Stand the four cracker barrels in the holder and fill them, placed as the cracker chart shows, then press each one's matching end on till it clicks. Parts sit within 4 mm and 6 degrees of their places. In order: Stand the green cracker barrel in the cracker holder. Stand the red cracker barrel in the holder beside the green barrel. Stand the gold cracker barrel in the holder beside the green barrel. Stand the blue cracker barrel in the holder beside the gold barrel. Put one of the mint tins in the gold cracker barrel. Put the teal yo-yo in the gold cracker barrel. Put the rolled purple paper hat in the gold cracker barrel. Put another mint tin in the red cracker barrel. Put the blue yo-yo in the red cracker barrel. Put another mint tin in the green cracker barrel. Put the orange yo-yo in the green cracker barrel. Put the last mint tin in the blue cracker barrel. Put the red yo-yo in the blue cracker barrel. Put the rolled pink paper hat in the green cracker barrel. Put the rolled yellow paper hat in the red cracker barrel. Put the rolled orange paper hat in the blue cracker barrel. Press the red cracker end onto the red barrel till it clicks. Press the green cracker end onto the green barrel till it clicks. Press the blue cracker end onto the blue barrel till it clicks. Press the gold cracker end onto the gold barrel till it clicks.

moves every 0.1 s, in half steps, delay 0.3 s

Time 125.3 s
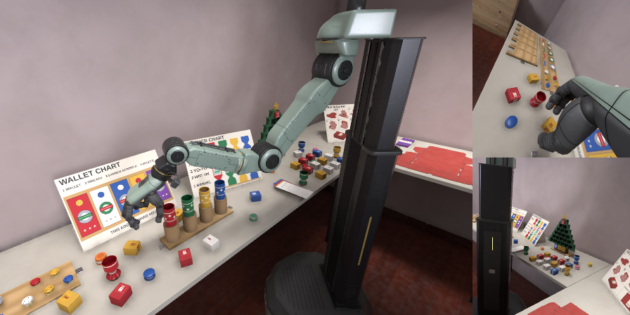C524 R422634409501600503404502472050t520522649i531591650m508591650r487548579e524595459

R500592480496498503500
R500580490
R502566498
R502548500
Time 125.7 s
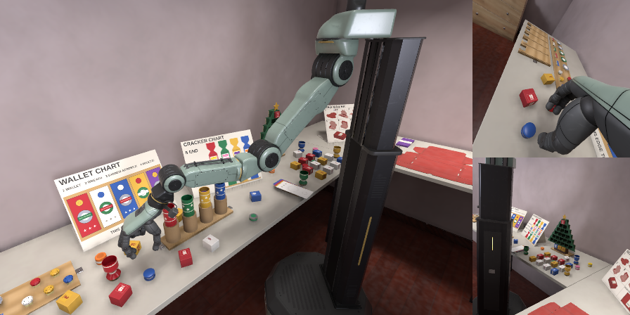C524 R420654400501600501405501469050t520522649i531591650m508591650r487548579e522592455

R500526500
hold
R500500502
hold
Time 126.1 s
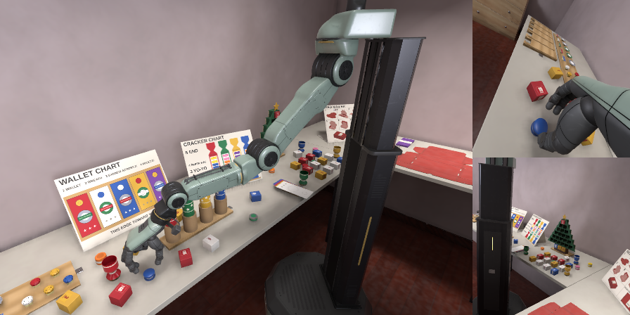C524 R420665399501600500405501469050t520522649i531591650m508591650r487548579e521590454

R500504500
R500514500
R500526502500498500500
R500534502
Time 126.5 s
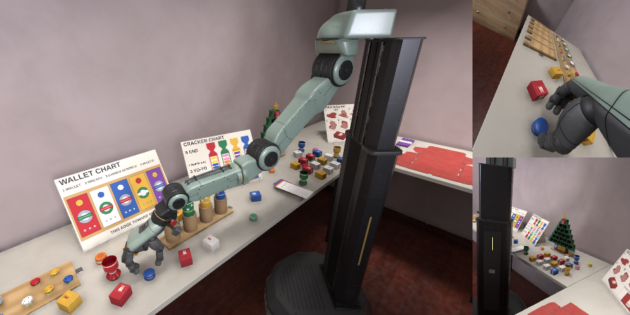C524 R420665400500600500405500469050t520522649i531591650m508591650r487548579e521591454

R500534500
R500530500
R500520500
R500512502
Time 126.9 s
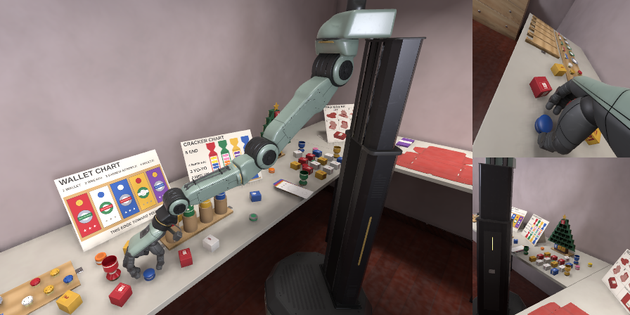C524 R421672400500600500405500468050t520522649i531591650m508591650r487548579e519588453

hold
hold
hold
Rt500502500i500497499m500498500
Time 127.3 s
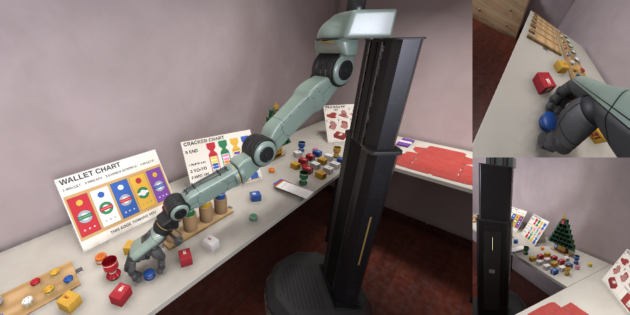C524 R420675400500600500405500468050t520522649i531591650m508591650r487548579e517585452

Rt500505500i500493499m500495500
Rm500495500
Rt500504500m500495500
Rt500504500i500496500m500495500
Rm500495500
Rt499504500i500497500m500495500
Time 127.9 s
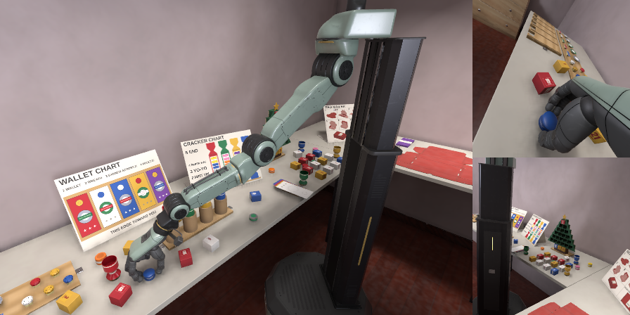C524 R420675400500600500405500468040t520526649i531584649m508586650r487548579e517585452

Rt499504500i499496500m500495500
Rt500499500m500500499
Rt500503499i500501500m500499499
Rt501508499i500500499m500497499r500500498
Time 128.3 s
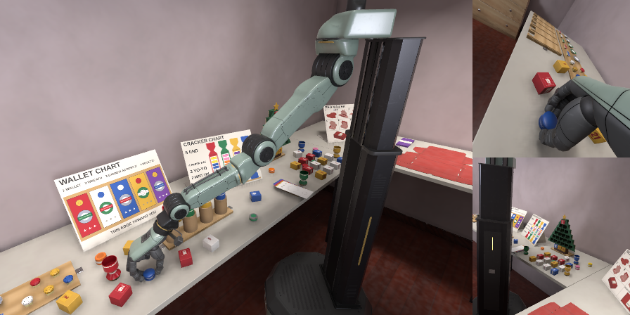C524 R420675400500600500405500468032t520529649i531581650m508580650r487548579e517585452

Rt501511498i500498499m500496499r500500496
R500496500m500495499
R500476500i499496499r500500496
R500452500m499494498r500500497
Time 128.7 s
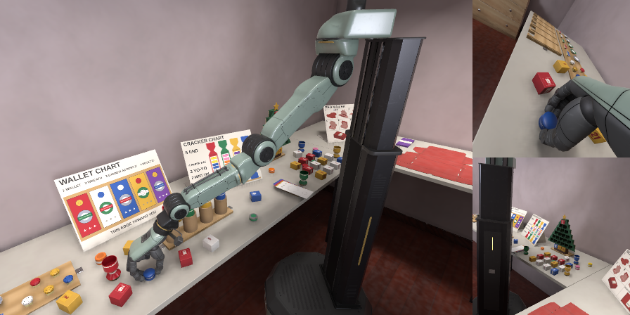C524 R420675400500600500405500468031t520530649i531581649m508580650r487548578e517585452

R500434502t500509498i499495499r500500497
R501424506500502500500r500501497
R502414512r500501497
R501404516r500501497
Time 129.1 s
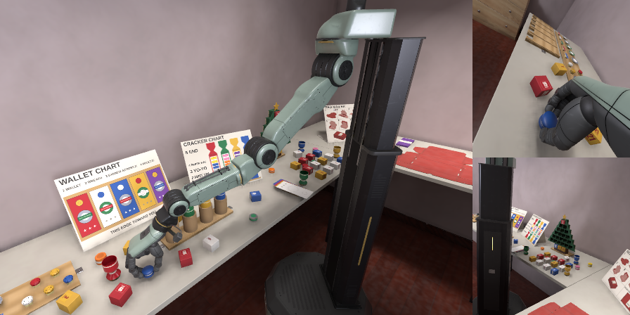C524 R420668400500600500405500468030t520531649i530581649m508580650r487548573e522591455

R501398526502502498500
R503402538502504498500t500510498r500501498
R506410550500506498500
R509418564500508498500
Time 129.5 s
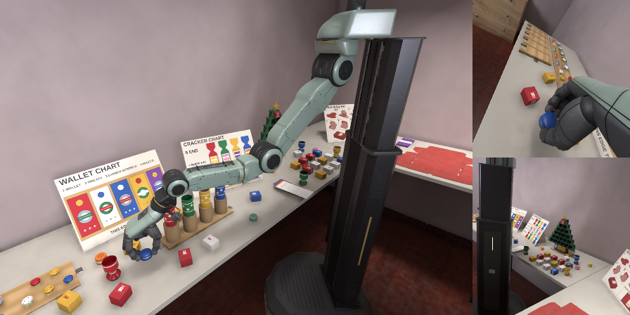C524 R421648403499600500405499469030t520531649i530580649m508580650r486549569e525595458

R514436579502508498500r500502499
R518452588502510498500
R521470596502512498500
R525488597502512498500
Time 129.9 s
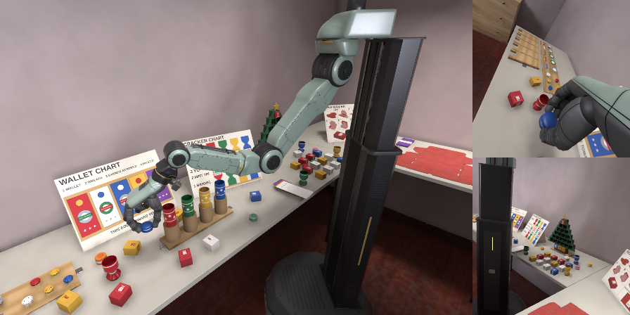C524 R423629415499600499403499474030t519531649i530580649m508580650r486550568e526599463

R525508585502510498500
R522524567502508498500
R513532544
R506534519502502500500
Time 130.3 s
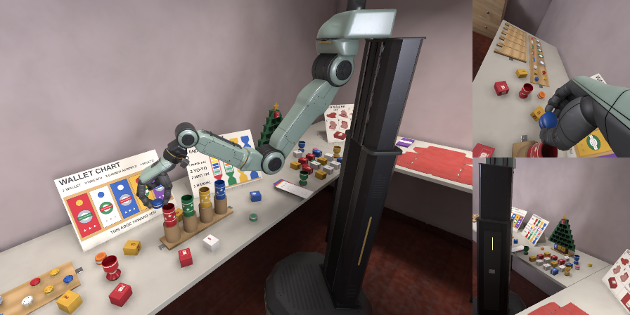C524 R428623435499600499402499482030t519531649i530580649m508580650r486552567e531605472

R501526506
R500512500
R500502500
hold
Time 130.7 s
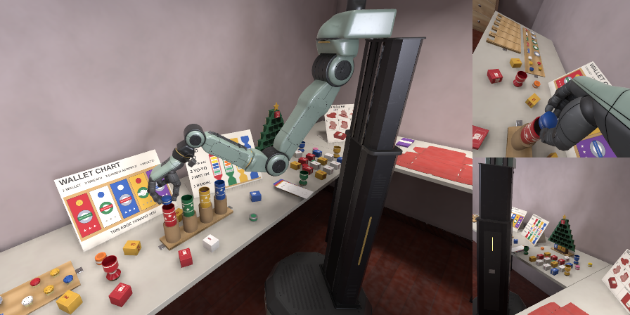C524 R431630443500600500401500485030t519531649i530580649m508580650r486552567e536608475

hold
R500504500
R500510502
R500514502
R500516502
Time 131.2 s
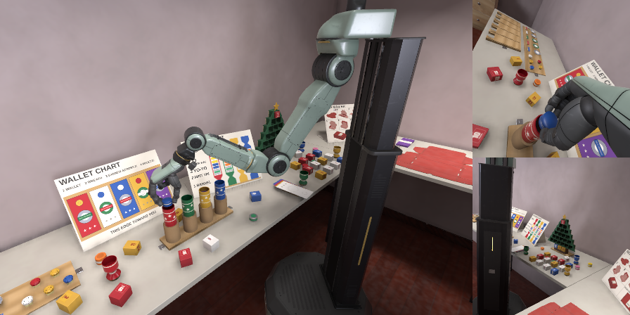C524 R431631443500600500401500485030t519531649i530580649m508580650r486552567e536609475

R500512500
hold
hold
Rt499507498i500497499m500496499
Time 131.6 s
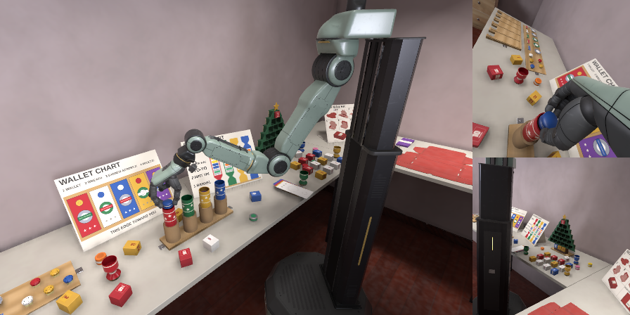C524 R431634444500600500401500485030t519531649i530580649m508580649r486552567e537609476

Rt500502500i500499500m500499500
Rt500499500i500501500m500501500
hold
Ri500501500m500501500
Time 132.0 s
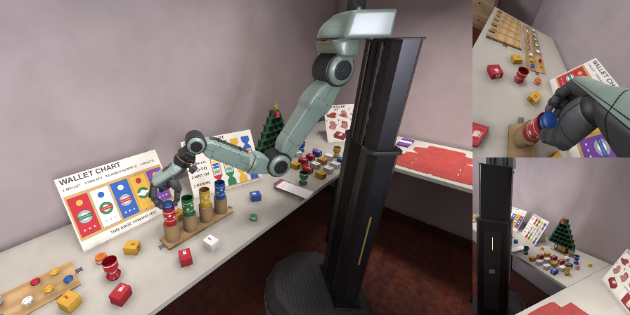C524 R431634443500600500401500485031t519530649i531580649m508580649r486552567e537609476

Rt500499500i500502500m500502500
Rt500497500i500504500m500504500
Rt500493499i500507500m500510500r500498504
Rt500494500i500507501m500512501r500498506
